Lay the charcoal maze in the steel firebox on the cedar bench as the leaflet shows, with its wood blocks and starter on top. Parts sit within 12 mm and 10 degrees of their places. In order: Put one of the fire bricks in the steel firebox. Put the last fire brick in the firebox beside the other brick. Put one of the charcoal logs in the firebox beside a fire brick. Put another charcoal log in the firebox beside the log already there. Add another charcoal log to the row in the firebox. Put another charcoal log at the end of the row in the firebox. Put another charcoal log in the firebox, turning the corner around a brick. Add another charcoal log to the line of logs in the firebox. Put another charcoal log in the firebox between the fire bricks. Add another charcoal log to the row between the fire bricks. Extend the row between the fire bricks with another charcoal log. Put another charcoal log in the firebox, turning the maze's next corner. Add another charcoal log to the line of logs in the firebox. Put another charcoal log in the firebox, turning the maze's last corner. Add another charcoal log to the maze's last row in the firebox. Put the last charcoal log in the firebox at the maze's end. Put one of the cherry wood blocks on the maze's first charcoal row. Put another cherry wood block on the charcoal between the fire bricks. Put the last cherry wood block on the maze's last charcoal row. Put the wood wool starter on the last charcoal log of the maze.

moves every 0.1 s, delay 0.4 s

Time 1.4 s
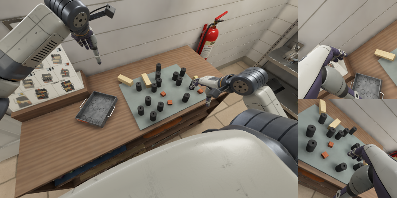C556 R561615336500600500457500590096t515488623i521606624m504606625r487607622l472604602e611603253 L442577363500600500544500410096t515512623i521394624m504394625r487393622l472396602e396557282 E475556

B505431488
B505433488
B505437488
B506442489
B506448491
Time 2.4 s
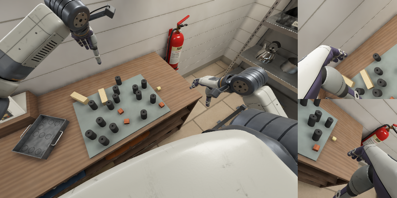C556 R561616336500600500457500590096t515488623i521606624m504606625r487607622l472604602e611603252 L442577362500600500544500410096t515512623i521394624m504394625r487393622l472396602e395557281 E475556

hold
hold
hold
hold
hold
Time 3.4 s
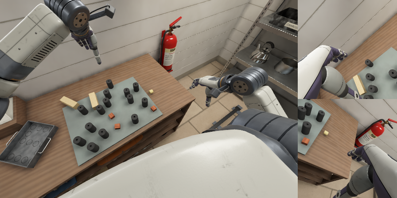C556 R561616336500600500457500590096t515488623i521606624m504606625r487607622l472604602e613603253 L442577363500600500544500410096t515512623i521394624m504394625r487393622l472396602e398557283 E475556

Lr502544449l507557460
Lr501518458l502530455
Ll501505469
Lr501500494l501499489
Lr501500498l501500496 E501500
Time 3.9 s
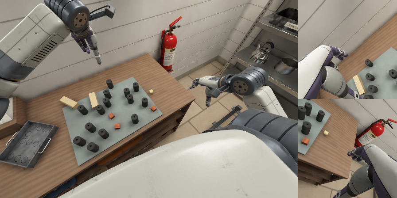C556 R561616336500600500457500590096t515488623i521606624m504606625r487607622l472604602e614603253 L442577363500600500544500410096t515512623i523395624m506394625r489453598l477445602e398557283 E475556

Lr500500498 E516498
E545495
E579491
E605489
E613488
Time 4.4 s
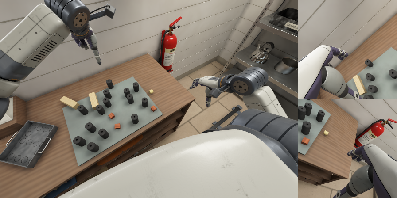C556 R561616336500600500457500590096t515488623i521606624m504606625r487607622l472604602e614603253 L442577363500600500543500410096t515512623i523394624m506394625r490460567l479461560e398557284 E475556

E603489
E573492
hold
hold
hold
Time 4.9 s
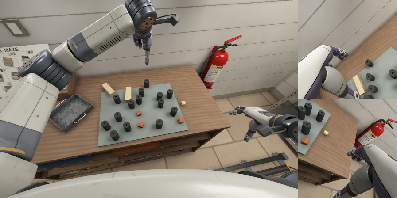C553 R600616298500600500501500600096t515488623i521606624m504606625r487607622l472604602e611604201 L504577374500600500499500400096t515512623i523394624m506394625r490460566l479461560e430558322 E501553

hold
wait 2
R501499500
R505494501
R511488502
R521479504
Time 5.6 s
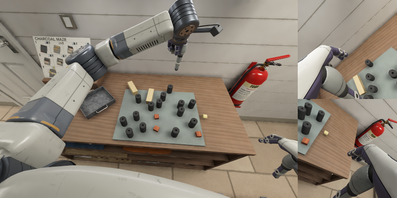C552 R610617277500600500520500598096t515488623i521606624m504606625r487607622l472604602e602604180 L531578370500600500480500402096t515512623i523394624m506394625r490460566l479461560e449558334 E512552

R528471505
R532467506
R533465506
R533465506
R533465506
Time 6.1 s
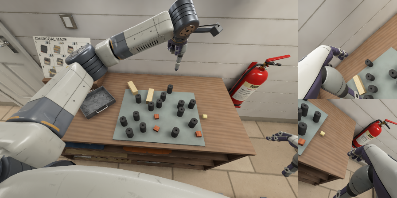C552 R616611278500600500520500598096t515488623i521606624m504606625r487607622l472604602e606602182 L531578370500600500480500402096t515512623i523394624m506394625r490460566l479461560e449558334 E512552

R533465506
R531468505
R524474504
R516482503
R509491502
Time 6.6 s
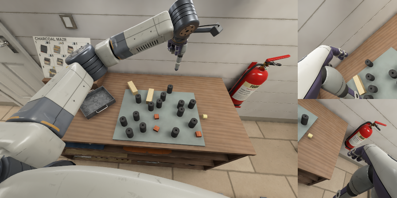C552 R633593281500600500520500598096t515488623i521606624m504606625r487607622l472604602e620594191 L531578370500600500480500402096t515512623i523394624m506394625r490460566l479461560e449558334 E512552

R503497500
hold
hold
hold
hold
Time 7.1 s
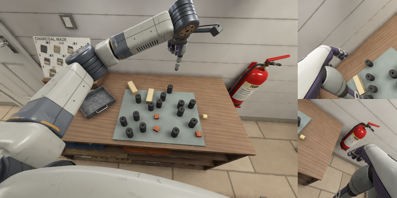C552 R642583283500600500520500598096t515488623i521606624m504606625r487607622l472604602e627586196 L531578370500600500480500402096t515512623i523394624m506394625r490460566l479461560e449558334 E512552

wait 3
R500502501 L500502500
R500507501e500505499 L500507500e500507500
R500514500e500513499 L500514500e500514500
R500521500e500520499 L500521500e500520500
R500526500e498524498 L500526501e499524500
R500527500e498524498 L500526500e499525500
R500524500e499523499 L500524500e500523500
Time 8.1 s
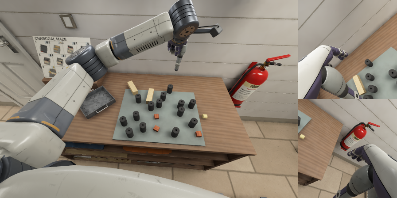C552 R642584283500600500520500598096t515488623i521606624m504606625r487607622l472604602e627585196 L531578370500600500480500402096t515512623i523394624m506394625r490460566l479461560e449558334 E512552

R500521500e500522500 L500521500e500521500
R500521500e500522501 L500521500e500521500
R500522500e500522500 L500521500e500522500
R500521500e501522500 L500521500e500522500
R500522500e500523500 L500522500e500523500
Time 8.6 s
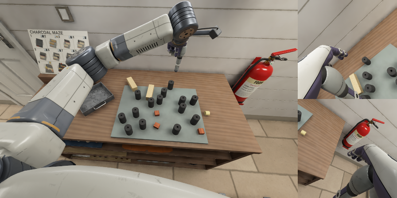C552 R642585283500600500520500598096t515488623i521606624m504606625r487607622l472604602e626585195 L531580370500600500480500402096t515512623i523394624m506394625r490460566l479461560e448558334 E512552

R500522500e500522500 L500522500e500522500
R500522500e500521500 L500522500e500521500
R500520500e501521501 L500520500e500521500
R500515500e503519502 L500515500e501518500
R500508500e503511502 L500508500
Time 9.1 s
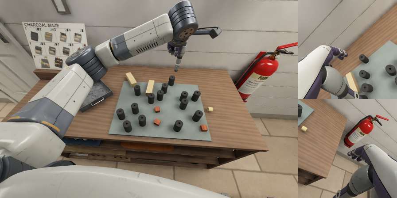C552 R642585283500600500520500598096t515488623i521606624m504606625r487607622l472604602e626585196 L531580370500600500480500402096t515512623i523394624m506394625r490460566l479461560e448558334 E512552

hold
hold
hold
hold
hold
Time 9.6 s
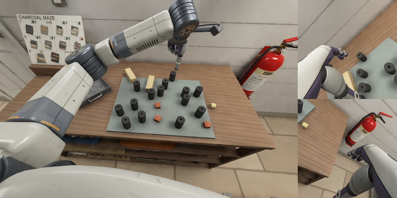C552 R642583283500600500520500598096t515488623i521606624m504606625r487607622l472604602e627585196 L531577370500600500480500402096t515512623i523394624m506394625r490460566l479461560e449558334 E512552

L497496502t500492501i501511501m500508500
L492493506500501500500t500488501i501515501m500512500
L480503514500504500500t500487501m500512500
L469518522500508500500t500495500i500504500m500505500
L462529527500512500500t500498500
R499500501 L461531527500515500500t500493500i499503500m500503500r500499499l500500499
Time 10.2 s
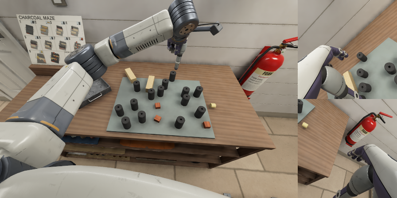C552 R642583283500600500520500598096t515488623i521606624m504606625r487607622l472604602e627585196 L531577371500600500480500402093t515508624i524401626m506398625r490460566l479461560e448558334 E512552

L461533527500517500500t500498500i499500500r500499500
L462533526500518500500t500494500i500503500m500503500r500500499
L462534527500517499500t500502500i500498500m500501500r500500501e465514488
L462534527500517499500l500500501
L461534527500517500500i500498500
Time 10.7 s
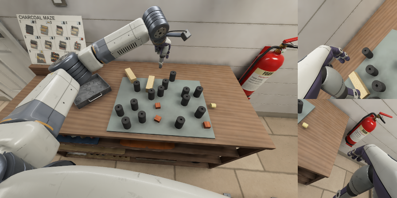C552 R642583283500600500520500598096t515488623i521606624m504606625r487607622l472604602e627585196 L515587382499600500462500407072t515496624i523410625m506408625r490460566l479461559e433564332 E512552

L462533526500517500500
L462533526501517500500
L462534527501517500500
L462533527500517500500
L463533526500517500500
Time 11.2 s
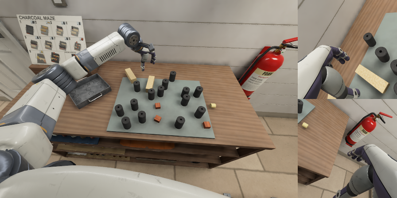C552 R642583283500600500520500598096t515488623i521606624m504606625r487607622l472604602e627585196 L495604395500600499436499423073t515497624i523409625m506409625r490460566l478461560e418571327 E512552

L463532526501516500500
L465532525501513500500
L472525520501509500500
L480517514
L490508507
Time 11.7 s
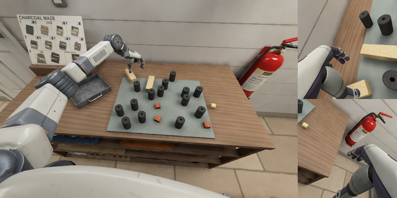C552 R642583283500600500520500598096t515488623i521606624m504606625r487607622l472604602e627585196 L476621409500600499417500445073t515497624i523409625m506409625r490460567l478461560e417576325 E512552

L496503502500500501500
hold
hold
hold
L500510501t500488500i500511500m500512500
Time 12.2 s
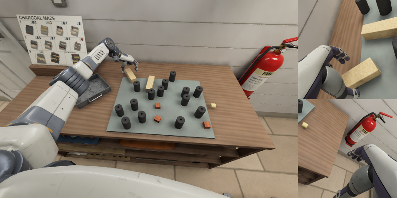C552 R642584283500600500520500598096t515488623i521606624m504606625r487607622l472604602e627585196 L465630416500600500411500454073t515497624i523409625m506409625r490460567l478461560e427575328 E512552

L500520501
L501522500t500489500i500511500m500512500
L500517500t500490500i500512500m500512500
L500510500t500491500i500512500m500512500
Lt500491500i500512500m500512500
Lt500494500i500501500m500500499
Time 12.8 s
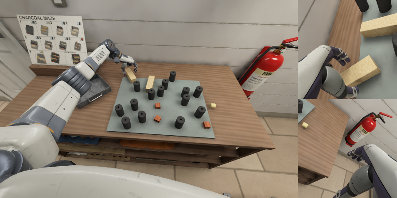C552 R642583283500600500520500598096t515488623i521606624m504606625r487607622l472604602e627585196 L465634416500600500411500454056t515489625i523417626m506418625r490460567l478461560e430576329 E512552

Lt501491498i499505499m500505498r500500498l501500499
Lt502480495i499510497m500510496r500500497l501500497
L499500500t502473491i498515495m500515494
L499494500t502474492r500500497l501500497
L498487499t502472492i498517496m499517495r500500497l501499497
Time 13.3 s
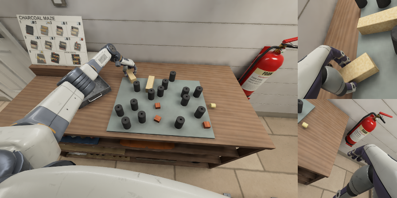C552 R642584283500600500520500598096t515488623i521606624m504606625r487607622l472604602e627585196 L465638416500600500411500454036t515481625i524429626m506429626r490460567l478461560e433577329 E512552

L490477496m499516495
L480472490500498500500t502471491r500500497l500500498
L467475483500496500500i499515496l500500498e445501482
L459482478500494499500r500499497l500500498e441502476
L453490475500493499500e443503472
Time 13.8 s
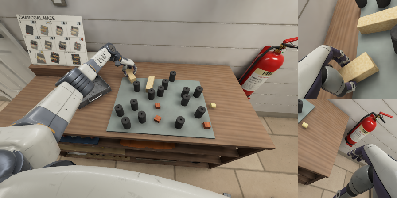C552 R642584283500600500520500598096t515488623i521606624m504606625r487607622l472604602e627585196 L465637416500600500411499454034t515479624i523430625m507430625r490460562l479461556e431577328 E512552

L453494476500492499500r500499498l500499498e450502471
L452497476500492500500e454499469
L453498476500493500500e459497470
L452498475499493500500r500499499l500499499e462494469
L453499476499493500500
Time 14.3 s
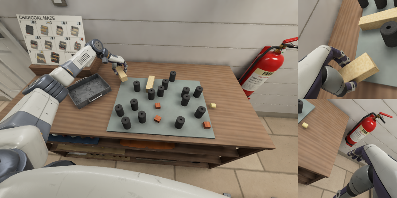C552 R642583283500600500520500598096t515488623i521606624m504606625r487607622l472604602e627585196 L449627408500600500415500448034t515479624i524430626m506430625r490459558l479460553e406578319 E512552

L454499477500493500500
L458499478500494499500r499499499
L467498482500496500500
L477498488500498500500
L489498494
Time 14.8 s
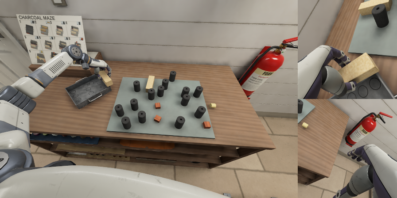C552 R642583283500600500520500598096t515488623i521606624m504606625r487607622l472604602e627585196 L425627395499600500422500437034t515479624i524430626m506430625r490458557l478459551e386576303 E512552

hold
hold
L500499500
hold
L500501500
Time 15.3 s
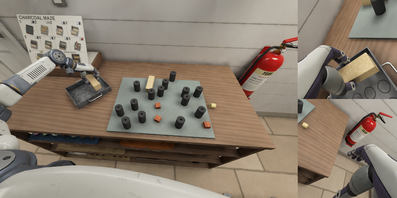C552 R642583283500600500520500598096t515488623i521606624m504606625r487607622l472604602e627585196 L410627388500600500427500432034t515479624i524430626m506430625r490458556l478459551e377573293 E512552

L501506500
L502514500500499501500
L501521500
L501522499
L501519499
L502514498
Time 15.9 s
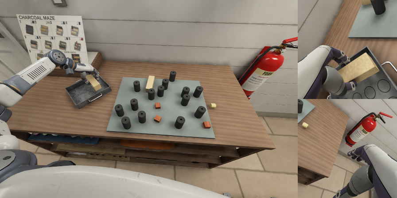C552 R642583283500600500520500598096t515488623i521606624m504606625r487607622l472604602e627585196 L410628388500600500427500432034t515479624i524430626m506430625r490458556l478459551e377573293 E512552

L501510499
L500506499
hold
hold
L500501500t501485497i499508498m500508498
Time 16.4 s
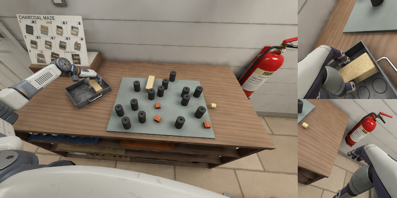C552 R642583283500600500520500598096t515488623i521606624m504606625r487607622l472604602e627585196 L411638387499600500427500432034t515479624i524430626m506430625r490458556l478459551e379577294 E512552

L500500500t500501500i500501500m500501500
Lt500502500i500498500m500498500
L500498500t500504500i500496500m500496500
L500490499t500508500i500489500m500489500r500501502l500501501
L502480500t500519499i500479499m500480499r501503503l501503503
L511468501500501500500t500514500i500483500r500501506l501502505
L523461502500503500500i500491500m500491500r500501504e500488507
L537465503500509500500t500501500m500498500r500500503e507491515
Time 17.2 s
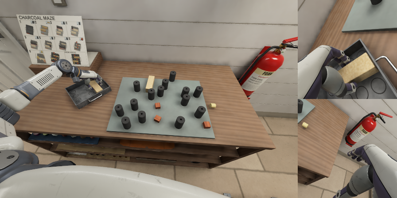C552 R642583283500600500520500598096t515488623i521606624m504606625r487607622l472604602e627585196 L411640388499600500427500431039t515482625i524428626m507428626r490458556l478459551e379578294 E512552

L548476503500514500500r500500502l500499503
L555488503499518500500r500500502l500500504
L557495504499519500500r500500502l500500503
L557499504500519500500r500500502
L557501504500519500500r500500502
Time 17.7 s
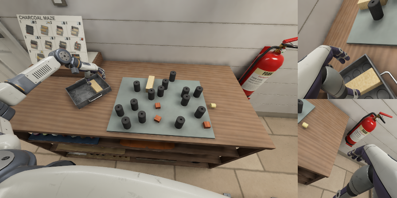C552 R642583283500600500520500598096t515488623i521606624m504606625r487607622l472604602e627585196 L419625388499600501424500435075t515498624i524409626m507409625r490460562l479461556e379573296 E512552

L557501504500519499500
L558502504500519499500
L557502504500519500500e542501527
L557502504500519500500e546498527
L558501504500519500500e550496525
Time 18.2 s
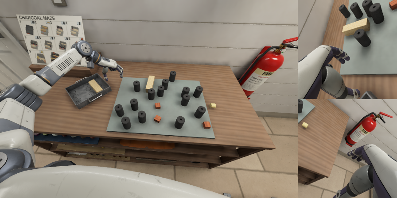C552 R642583283500600500520500598096t515488623i521606624m504606625r487607622l472604602e627585196 L447622390499600500407499463074t515498624i524409626m507409625r490460565l478461559e392578309 E512552

L558501503500518500500
L556501504500517500500
L552501504500515500500
L542502502500510500500
L530501501500505500500
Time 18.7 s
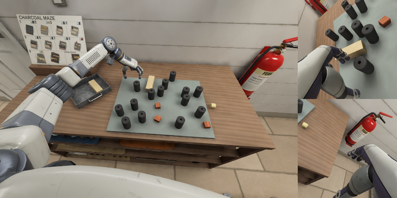C552 R642583283500600500520500598096t515488623i521606624m504606625r487607622l472604602e627585196 L476623392500600500400500496074t515498624i524409626m507409625r490460566l478461559e415578323 E512552

L514500501
L505500501
hold
L500500500
hold
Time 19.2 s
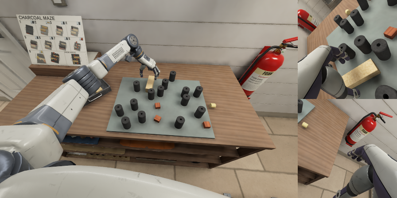C552 R642583283500600500520500598096t515488623i521606624m504606625r487607622l472604602e627585196 L499623394500600500402500517074t515498624i524409626m507409625r490460566l478461559e439575330 E512552

L500507500t500488500i500510500m500512500
L500521501
L501532501t500488500i500510500m500512500
L501534501t500490500i500511500m500512500
L500527501t500490500i500512500m500512500
L500517500t500491500i500513500m500512500
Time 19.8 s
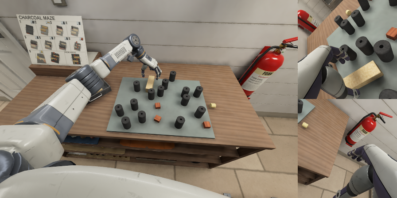C552 R642583283500600500520500598096t515488623i521606624m504606625r487607622l472604602e627585196 L501624394500600500402500517069t515496624i524411626m507411625r490460566l478461559e441575330 E512552

L499508500t500498500i500507500m499500500
Lt500495499i499504499m499503498
Lt501483496i498507497m499508496r500500498l501500498
L499502501t503473492i498513496m500514495r500500497
L499497501t503472492i498515496m500514495l501500497
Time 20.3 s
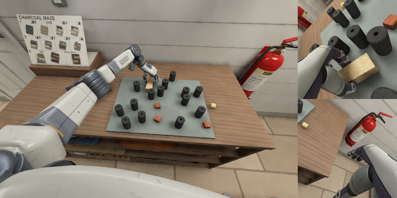C552 R642583283500600500520500598096t515488623i521606624m504606625r487607622l472604602e627585196 L501637395500600500402500517037t515480625i524429626m507429626r490460566l478461559e447579329 E512552

L499489500t503472492i498516496m500515495r500500497
L498475500r500500497l501500498
L495458500l500500498e480485504
L484449498500498500500r500500497l500500498
L471450496500495500500
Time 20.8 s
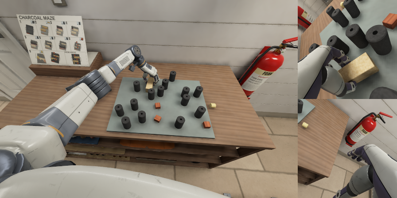C552 R642583283500600500520500598096t515488623i521606624m504606625r487607622l472604602e627585196 L501638395500600500402500518034t515479624i524429625m507429625r490460563l479461557e447579329 E512552

L458460494500491500500t502471491r500499497l500499498
L449473494500488499500
L444485493500486499500
L443492493500486500500r500499499l500499498e447501479
L442496492499486500500e450499477
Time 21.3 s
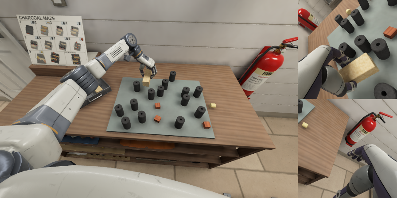C552 R642584283500600500520500598096t515488623i521606624m504606625r487607622l472604602e627585196 L495620394499600500401499514034t515479624i524430625m507430625r490460559l479461554e434574330 E512552

L442498493499486500500e454498475
L441499493499485500500r499499499e457498473
L441499493500485500500e459496471
L442498492500486500500e463494471
L442498492500486500500e466493471
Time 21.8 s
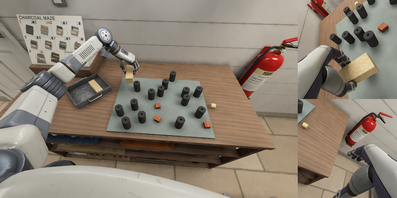C552 R642583283500600500520500598096t515488623i521606624m504606625r487607622l472604602e627585196 L468612390500600500400500491034t515479624i524430625m507430625r490459557l478459551e406575320 E512552

L442499493500486500500e469491471
L442499493500485500500
L442498493500485500500
L441498492500485501500
L442500492500486501500
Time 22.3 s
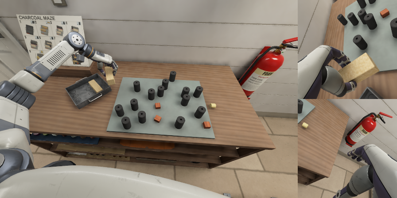C552 R642583283500600500520500598096t515488623i521606624m504606625r487607622l472604602e627585196 L438612386500600500406500466034t515479624i524430625m507430625r490458556l478459551e387573306 E512552

L442503493500486500500
L445511493500487500500
L452523494500490500500
L466530495500494501500
L482528498
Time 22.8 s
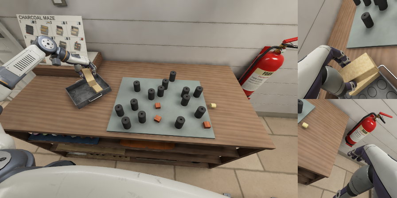C552 R642583283500600500520500598096t515488623i521606624m504606625r487607622l472604602e627585196 L408612383500600500418500443034t515479624i524430625m507430625r490458556l478459551e374567291 E512552

L494519500
hold
hold
hold
hold
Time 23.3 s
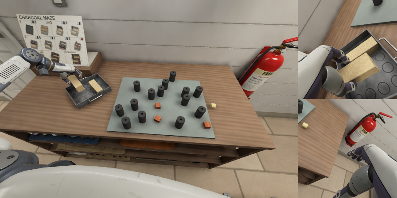C552 R642583283500600500520500598096t515488623i521606624m504606625r487607622l472604602e627585196 L388623380500600500427500432034t515479624i524430625m507430625r490458556l478459551e371567285 E512552

hold
hold
L501504499
L501511499
L501519500
L501523501e504507504
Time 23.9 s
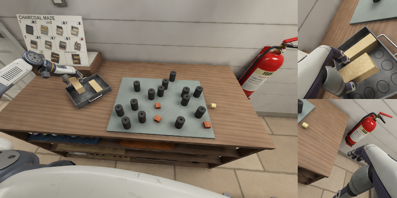C552 R642583283500600500520500598096t515488623i521606624m504606625r487607622l472604602e627585196 L388626380499600500427500432034t515479624i524430625m507430625r490458556l478459551e371568285 E512552

L500522501e504506504
L500518500
L499512500
L500509499
hold
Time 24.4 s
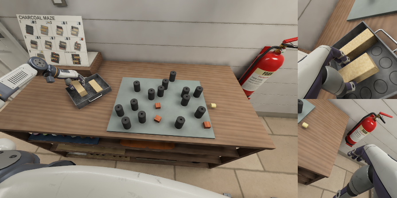C552 R642583283500600500520500598096t515488623i521606624m504606625r487607622l472604602e627585196 L388635380500600500427500432034t515479624i524430625m507430625r490458556l478459551e372571286 E512552

L500500500
hold
hold
L500501500t501485497i499507498m499507498
L500500500t500499500i500501500m500501500
Lt500502500i500498500m500498500
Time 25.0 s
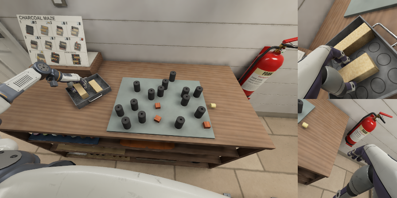C552 R642584283500600500520500598096t515488623i521606624m504606625r487607622l472604602e627585196 L387640380499600500427500432034t515479624i524430625m507430625r490458556l478459551e373573287 E512552

L500498500t500504500i500496500m500496500
L500490500t500509500i500489500m500490500r500501502l500501501
L503479498t500515500i500484500m500484500r501503503l501503503
L512469492t500510500i500488500m500488500r500501506l501502505
L524465485r500500504
L536470478r500501503
L544480473t500499500r500500502l500500502
L549490471r500500502
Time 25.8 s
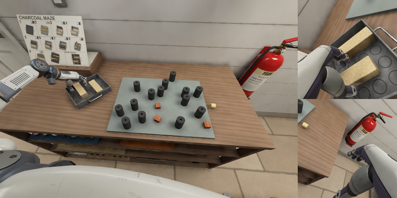C552 R642584283500600500520500598096t515488623i521606624m504606625r487607622l472604602e627585196 L388634380499600500427500432061t515492625i524416626m507416625r490460559l478461553e372571287 E512552

L550496470r500500502l500500502
L551499470r500500502
L550499470r500500502l501500502
L551500469
L550500470l500500501
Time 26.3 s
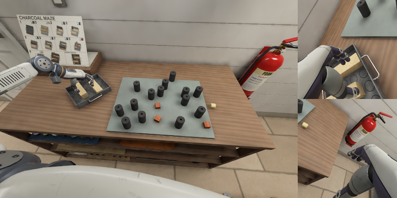C552 R642584283500600500520500598096t515488623i521606624m504606625r487607622l472604602e627585196 L408623368499600500427499432065t515493625i524413626m507413625r490460564l478461557e366561278 E512552

L550500470
L550500470499500499500
L549500470
L547500472e507517513
L537500478e507513513
